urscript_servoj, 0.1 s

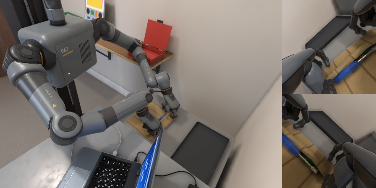R joints 58 31 -71 93 -152 77 -97, 532 25 27, 0 0 -100, 100 -10 0, 20, tips 17 21 108, 26 70 109, 6 43 73, -13 41 64. L joints 24 55 -48 108 33 -50 37, 571 191 27, -1 0 -100, -94 34 1, 20, tips 17 -21 108, 26 -72 109, 6 -44 71, -13 -41 63. Torso joints 479. Base. Camera 673 -510 753, -29 70 -65, 90 44 6
servoj([1.0120, 0.5474, -1.2415, 1.6164, -2.6565, 1.3381, -1.6952]) # right
rq_move(203) # right
set_thumb([0.017, 0.021, 0.108]) # right
set_index([0.026, 0.070, 0.109]) # right
set_middle([0.006, 0.043, 0.073]) # right
set_ring([-0.013, 0.041, 0.064]) # right
servoj([0.4161, 0.9631, -0.8396, 1.8774, 0.5818, -0.8742, 0.6437]) # left
rq_move(202) # left
set_thumb([0.017, -0.021, 0.108]) # left
set_index([0.026, -0.072, 0.109]) # left
set_middle([0.006, -0.044, 0.071]) # left
set_ring([-0.013, -0.041, 0.063]) # left
set_torso([0.479])
set_base([0.000, 0.000, 0.0000])

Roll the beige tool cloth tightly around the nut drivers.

servoj([1.0254, 0.5623, -1.2334, 1.6562, -2.6404, 1.3699, -1.6899]) # right
rq_move(191) # right
set_thumb([0.017, 0.019, 0.108]) # right
set_index([0.026, 0.074, 0.109]) # right
set_middle([0.006, 0.044, 0.075]) # right
set_ring([-0.013, 0.040, 0.066]) # right
servoj([0.4114, 0.9941, -0.8203, 1.9258, 0.5990, -0.8981, 0.6506]) # left
rq_move(189) # left
set_thumb([0.017, -0.018, 0.109]) # left
set_index([0.026, -0.074, 0.109]) # left
set_middle([0.006, -0.044, 0.075]) # left
set_ring([-0.013, -0.040, 0.067]) # left
set_base([0.000, 0.000, -0.0002])
